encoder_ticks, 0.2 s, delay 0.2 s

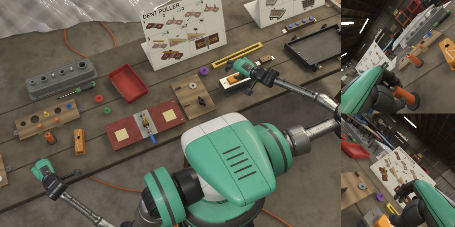R joints 50 104 -57 128 67 -18 23, 466 -328 158, 39 7 -92, 85 36 39, 32, tips 15 23 125, 24 70 125, 6 70 125, -10 41 66, -22 39 60. L joints -7 27 48 111 44 -63 -26, 408 588 80, 31 23 -92, -93 -13 -35, 21, tips 15 -28 124, 21 -64 125, 4 -65 125, -12 -59 122, -28 -61 109. Torso joints 293. Base. Camera -242 297 1519, 42 -18 -89, -41 -91 0
2622,3233,1394,3506,2808,1849,2305,32,15,23,125,24,70,125,6,70,125,-10,41,66,-22,39,60,1973,2355,2596,3306,2549,1329,1757,21,15,-28,124,21,-64,125,4,-65,125,-12,-59,122,-28,-61,109,293,0,0,2048

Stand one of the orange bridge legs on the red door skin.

2623,3235,1396,3507,2813,1848,2301,32,15,23,125,24,70,125,6,69,125,-10,41,66,-21,39,60,2034,2463,2625,3357,2580,1177,1842,6,17,-43,120,21,-56,123,4,-62,124,-12,-60,122,-28,-62,109,292,0,0,2048
